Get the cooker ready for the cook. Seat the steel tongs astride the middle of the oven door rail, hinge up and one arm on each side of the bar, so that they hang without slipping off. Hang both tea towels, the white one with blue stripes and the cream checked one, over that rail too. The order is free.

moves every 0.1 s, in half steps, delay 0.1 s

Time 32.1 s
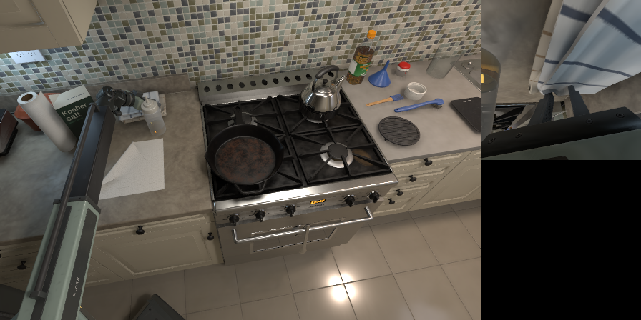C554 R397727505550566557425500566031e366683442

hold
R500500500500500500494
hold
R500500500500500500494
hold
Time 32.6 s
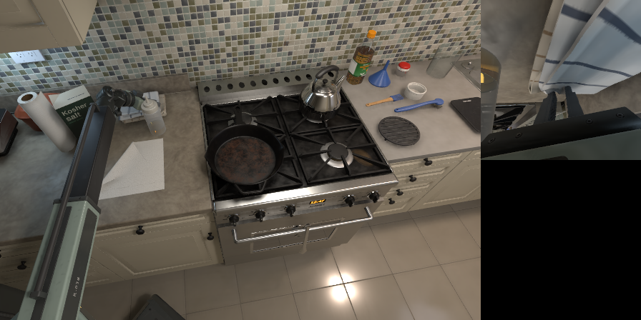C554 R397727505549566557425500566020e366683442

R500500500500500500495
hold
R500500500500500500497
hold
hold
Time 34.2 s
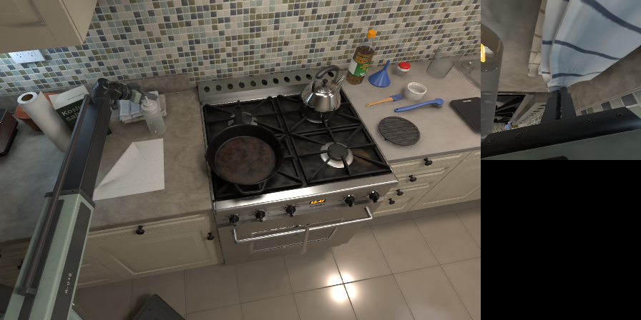C554 R397716505550565557425499566005e366672442

R500448500e498456501
R500450500e500456500
R500448500e498456501
R500448500e498454501
R500448500e500456500
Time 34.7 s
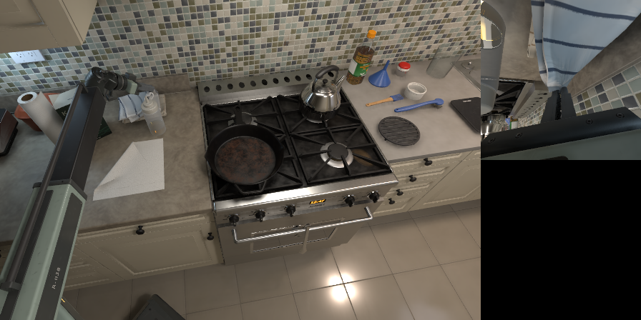C554 R397703505550565557425500566005e365659441

R500450500e500456500
R500448500e500456500
R500452500e500456500
R500460500e503454503
R502474499e503470503
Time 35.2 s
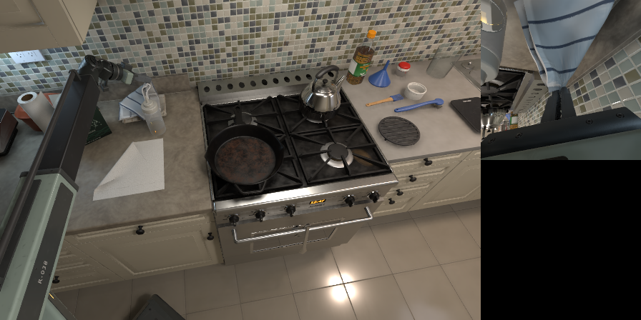C554 R397690505550565557425499566005e365647442

hold
hold
hold
R500498500
hold
hold
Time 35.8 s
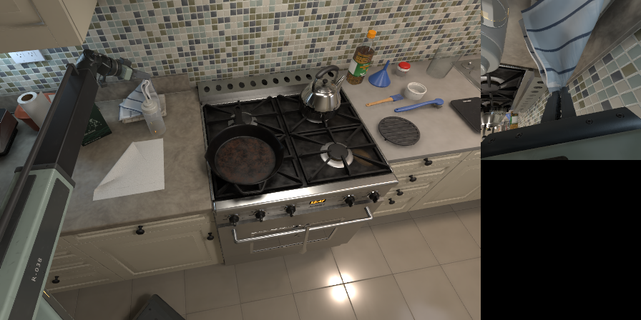C554 R397687505550566557425499566005e366643442

R500502500498494501490
R502504501498486501500
R504506501497480503500
R505506503497472503500
R505504503499466502500
R507498502500466500500
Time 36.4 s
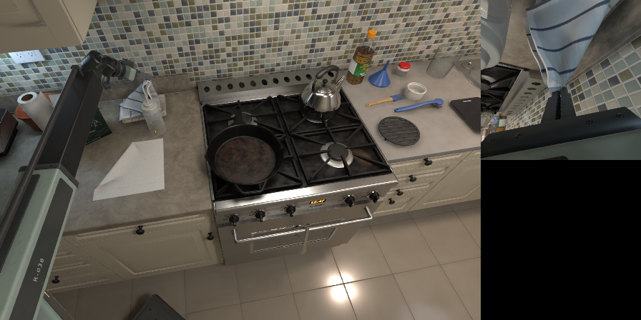C554 R398688505541568562416500555004e372643439

R509492502504466499500
R507488502506466498500
R511484501508470498500
R511482501510478497500
R508484500508484498500
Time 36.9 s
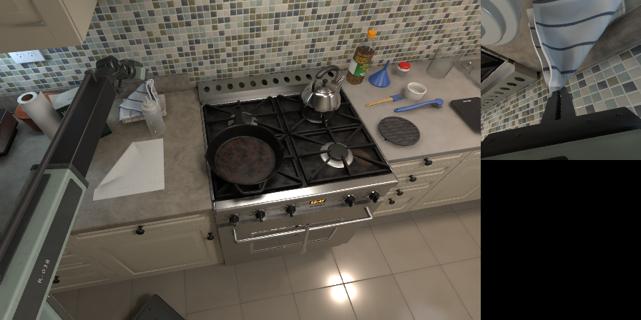C554 R400687506521565573404500528004e385643432

R506488498506488498500
hold
hold
hold
hold
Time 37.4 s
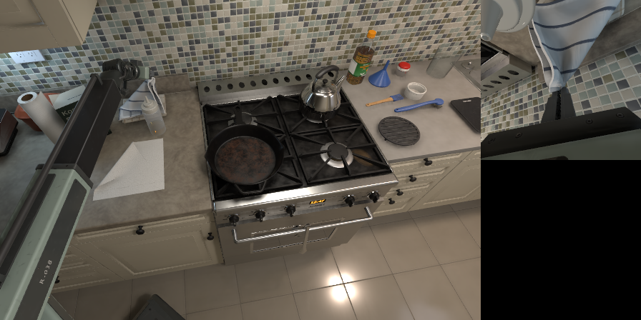C554 R401684506515561577402500519004e390643429

R500496500
R500488500e500488500
R500476500e500476500
R500462500e500464500
R500450500e499456498
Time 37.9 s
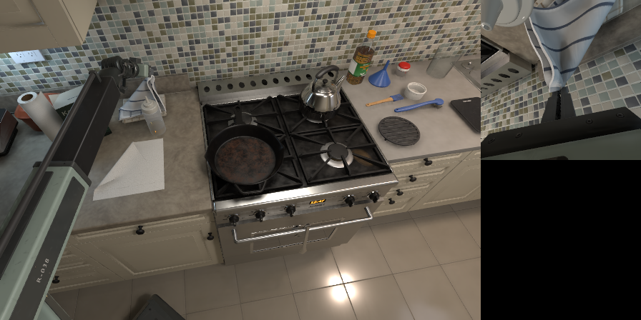C554 R401681506516562577402500520004e390641429

R500440500e500454494
R500442500e500454494
R500446500e501456496
R500446500e499454496
R500448500e499456498
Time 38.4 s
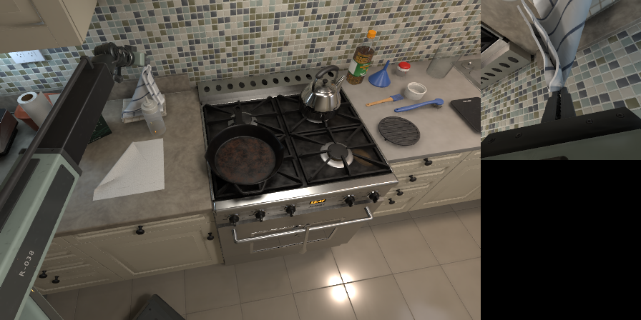C554 R401667506516560578402500520004e390628428

R500448500e499456498
R500450500e499456498
R499450498e499456498
R499446498e501454498
R500446500e499454498
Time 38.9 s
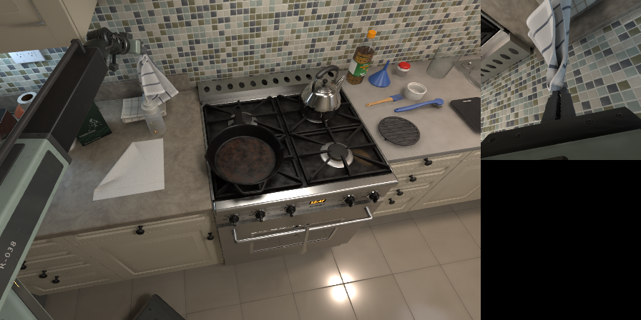C554 R401655506516560578402500520004e390616428

R500448500e500454500
R500454500e501456502
R500462500e502456506
R500476500e501470504
hold
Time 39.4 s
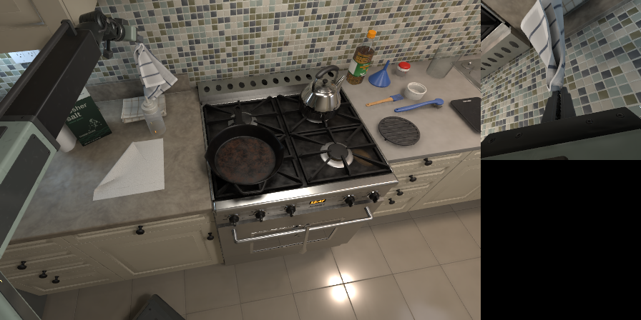C554 R401644506516561577402500520004e390603429

R500500500
hold
hold
hold
hold
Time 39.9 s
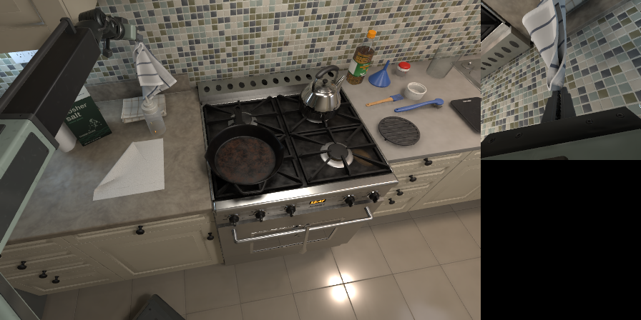C554 R401643506516561577402500520004e390602429

hold
hold
hold
hold
hold
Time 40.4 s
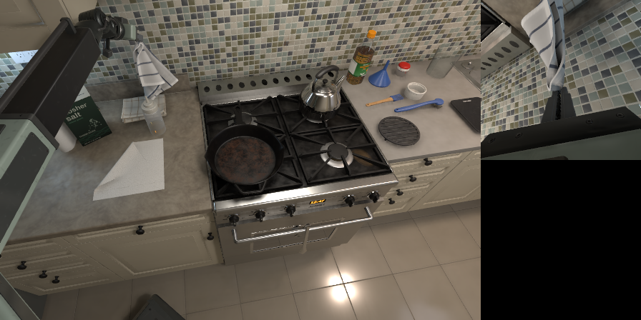C554 R401643506516561577402500520004e390602429

hold
hold
hold
hold
hold
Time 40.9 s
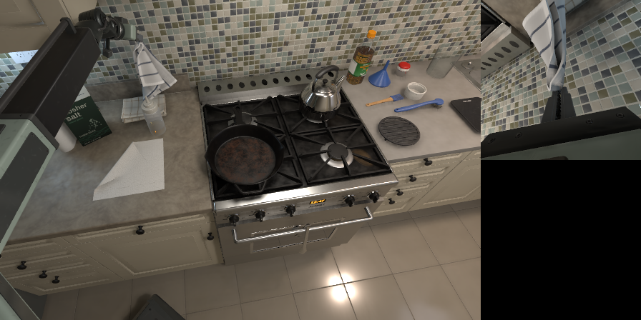C554 R401643506516561577402500520004e390602429

hold
hold
hold
hold
hold
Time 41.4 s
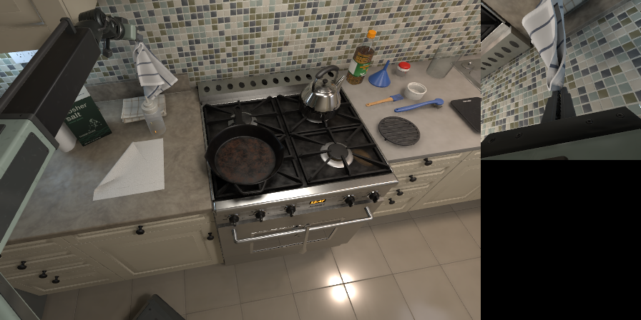C554 R401643506516561577402500520004e390602429

hold
hold
hold
hold
hold
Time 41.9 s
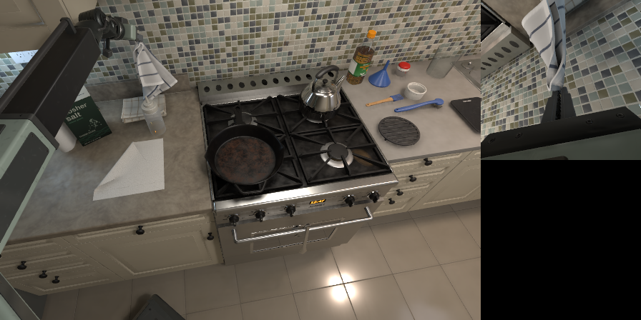C554 R401643506516561577402500520004e390602429

hold
hold
hold
hold
hold
